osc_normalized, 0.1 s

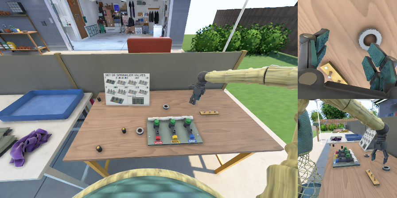R 801 -417 71, -1 1 -100, 70 -71 -2, 77. Base. Head 0 41. Camera 135 -1 667, 76 -1 -65, -1 -100 0

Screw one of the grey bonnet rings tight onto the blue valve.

[0.078, -0.044, -0.031, -0.005, -0.006, 0.266, -0.37, 0.000, 0.000, 0.000, 0.000, 0.000]
